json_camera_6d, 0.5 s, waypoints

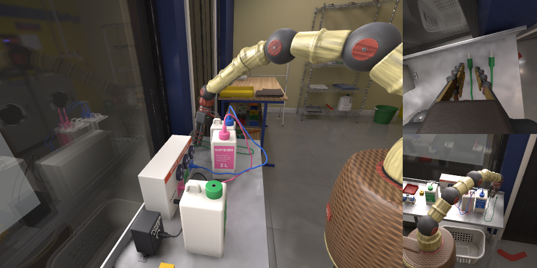R -14 39 1066, -18 91 39, 39 -30 87, 28. Camera 539, -5 -90 -44
{"arm": {"position": [-0.014, 0.039, 1.066], "rotation": [-0.902, -0.306, 0.304, 0.393, -0.295, 0.871], "gripper": 0.028}}

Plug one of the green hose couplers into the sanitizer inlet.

{"arm": {"position": [-0.017, 0.055, 1.074], "rotation": [-0.902, -0.308, 0.304, 0.394, -0.295, 0.871], "gripper": 0.028}}
